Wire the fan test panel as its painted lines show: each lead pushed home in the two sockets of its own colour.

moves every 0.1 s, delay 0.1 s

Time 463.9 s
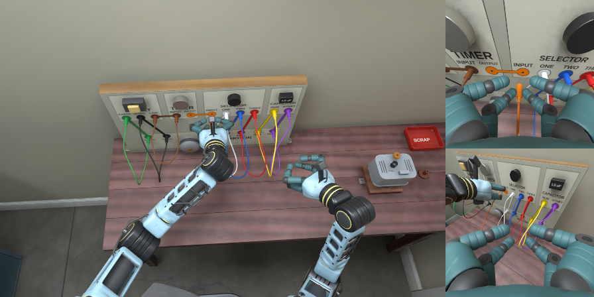C563 R550714350451542576584500554025t519479609i519521610m481517631r481483631e571761277 L493731394490545589599500511025t519520609i519479609m481488633r481511632e443737301

hold
hold
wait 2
L499499501499501499500
L500499503497501499500
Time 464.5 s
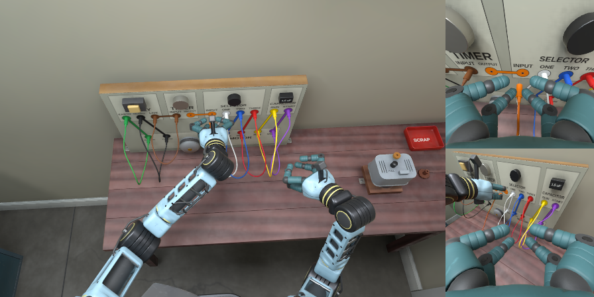C563 R550714350451542576584500554025t519479609i519521610m481517631r481483631e571761277 L493731395490546588599500511025t519520609i519479609m481488633r481511632e443736301

L501499505496502499500e502490505
L502498505496502499500e501488506
L502498506497502499500e500488506
L500499506e499489506
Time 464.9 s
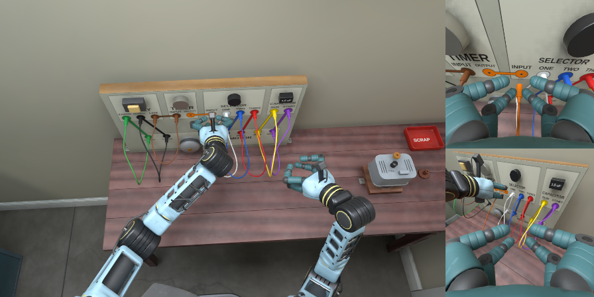C563 R550715350451542576584500554025t519479609i519521610m481517631r481483631e571761277 L493731396492549587600500509025t519520609i519479609m481488633r481511632e444734302

L499499505499501500500e499490505
L498499504
L498499504
L499499505
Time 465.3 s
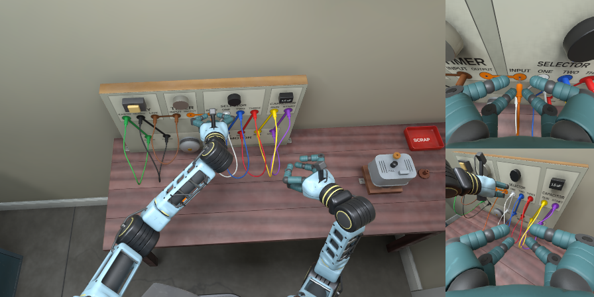C563 R550714350451542576584500554025t519479609i519521610m481517631r481483631e571761277 L493731398493550586600500508025t519520609i519479609m481488633r481511632e443731304

L499499506
L499499506
L498499506
L498499507
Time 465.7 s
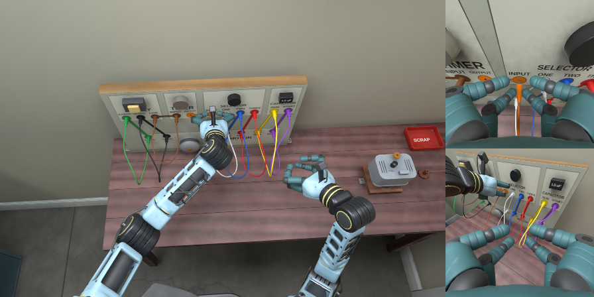C563 R550714350451542576584500554025t519479609i519521610m481517631r481483631e571761277 L493731400493551586600500508025t519520609i519479609m481488633r481510632e444730304

L498500506
hold
hold
hold
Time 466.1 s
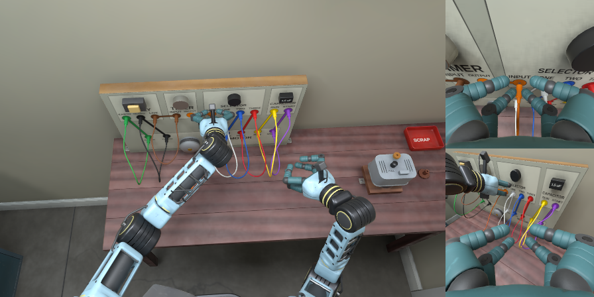C563 R550714350451542576584500554025t519479609i519521610m481517631r481483631e571761277 L493731401493551586600500508025t519520609i519479609m481488633r481510632e445728304

Lm500497500r500506500
Lm500494500r500508499
Lm500492500
Lm500495500r500507500
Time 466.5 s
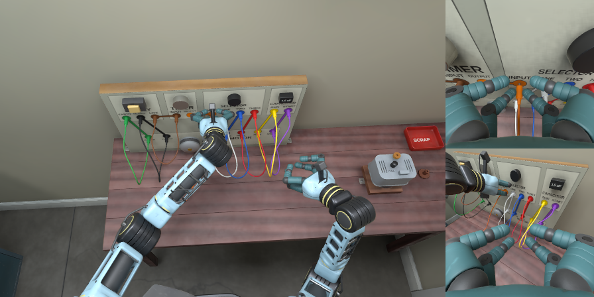C563 R550714350451542576584500554025t519479609i519521610m481517631r481483631e571761277 L493731402493551586600500508025t519520609i519479609m481486633r481514631e445728304

Lm500499499r500502500
Lm500502499r500499500
Lm500502499
hold
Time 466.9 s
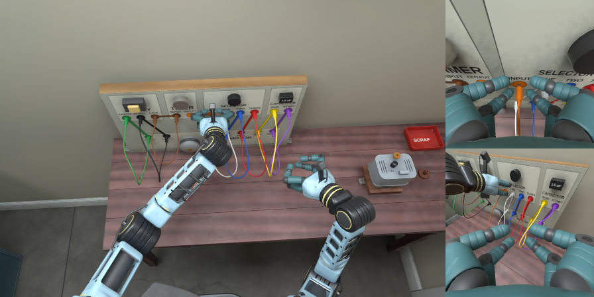C563 R550714350451542576584500554025t519479609i519521610m481517631r481483631e571761277 L493731402493550586600500508025t519520609i519479609m481482632r481518631e445728304

Lm500501499
hold
hold
hold
L499500490502502500500
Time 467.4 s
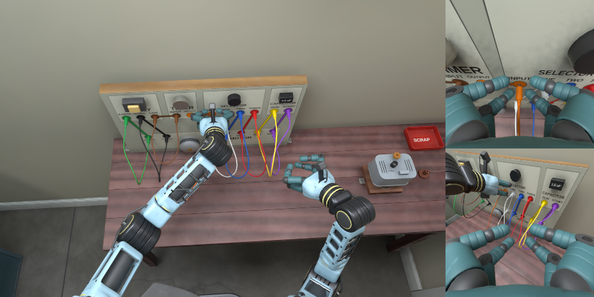C563 R550714350451542576584500554025t519479609i519521610m481517631r481483631e571761277 L493731402493550586600500508025t519520609i519479609m481484631r481517631e445728304

L499502482504503500500
L499502482504503500500
hold
hold
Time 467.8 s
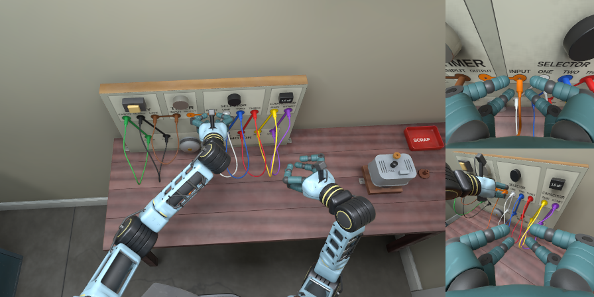C563 R550714350451542576584500554025t519479609i519521610m481517631r481483631e571761277 L493732398495547588600500505025t519520609i519479609m481484631r481517631e442733303

hold
hold
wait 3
Lm500511498r500489498
hold
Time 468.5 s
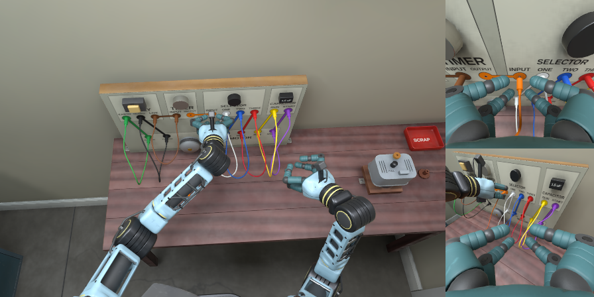C563 R550714350451542576584500554025t519479609i519521610m481517631r481483631e571761277 L493732398496547588600500505025t519520609i519479609m481484631r481517631e441734303

Lm500510498r500490498
Lm500506499r500494499
Lm500509498r500490498
Lm500512496r500489497
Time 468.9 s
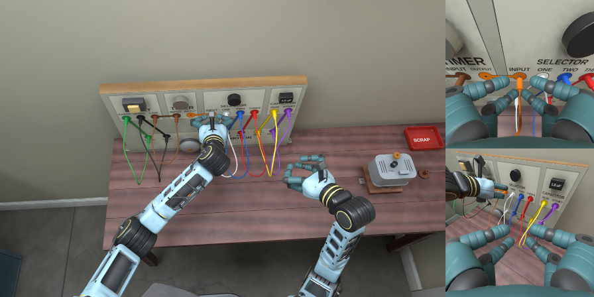C563 R550714350451542576584500554025t519479609i519521610m481517631r481483631e571761277 L493732398496547588600500505025t519520609i519479609m481491630r481509630e441734303

Lm500513495r500488496
Lm500515492r500485493
hold
hold
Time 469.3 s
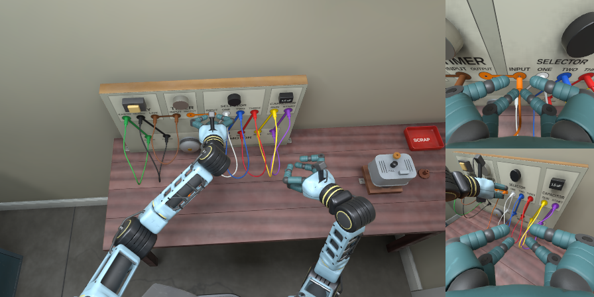C563 R550714350451542576584500554025t519479609i519521610m481517631r481483631e571761277 L493732398496547588600500505025t519520609i519479609m481492631r481508631e441734303

L498500505
L498501510
L497501514
L497502517
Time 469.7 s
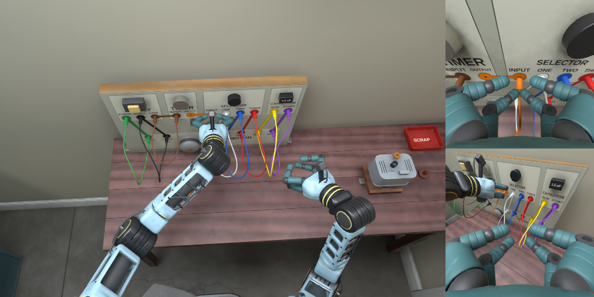C563 R550714350451542576584500554025t519479609i519521610m481517631r481483631e571761277 L493732398496547588600500505025t519520609i519479609m481493630r481508631e442733303

L497503516m500505498r500495497
L497503514m500507498r500493496
Lm500510497r500491495
Lr500489495
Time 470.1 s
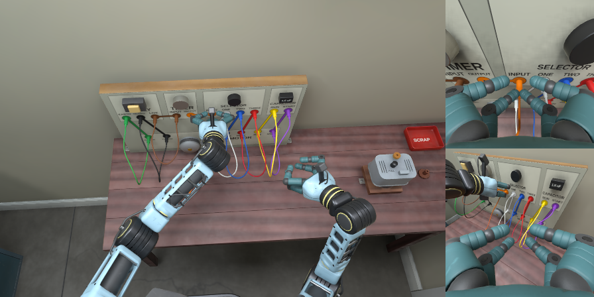C563 R550714349451542577584500554025t519479609i519521610m481517631r481483631e571761277 L493731400496548588600500505025t519520609i519479609m481492629r481507629e443731304

Lm500510498r500488495
Lm500509499r500489496
L498503506
L498503501
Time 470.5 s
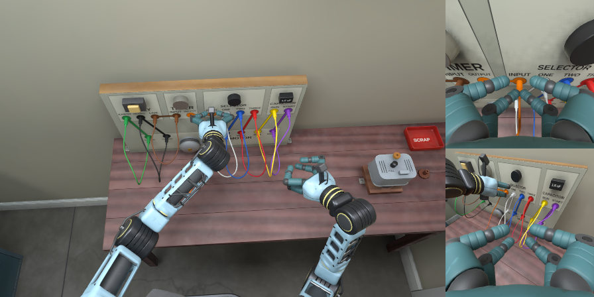C563 R550714349451542577584500554025t519479609i519521610m481517631r481483631e571761277 L493731400496548587600500505025t519520609i519479609m481493630r481507629e443731304

L498503497
L499503495
L499502495
Lm500504496r500494498
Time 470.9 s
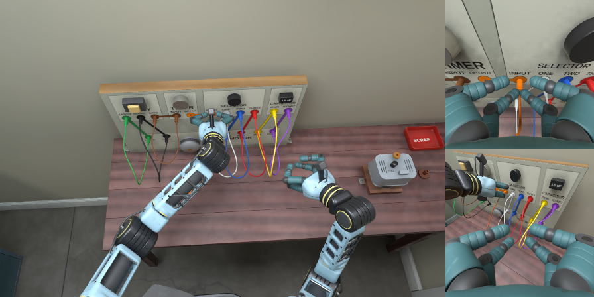C563 R550715350451542576584500554025t519479609i519521610m481517631r481483631e571761277 L493731399496547588600500505025t519520609i519479609m481493631r481508630e442733303

Lm500504497r500491497
Lr500488495
Lm500507495r500486493
Lm500510494r500485492
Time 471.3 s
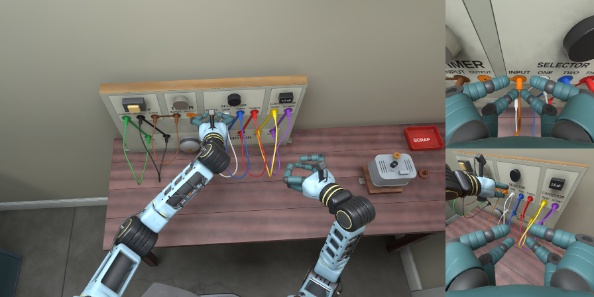C563 R550715350451542576584500554025t519479609i519521610m481517631r481483631e571761277 L493732399496547588600500505025t519520609i519479609m481491631r481507630e442733303

Lm500498498r500501498
Lm500493499r500507499
Lm500493499
Lm500490501r500507499
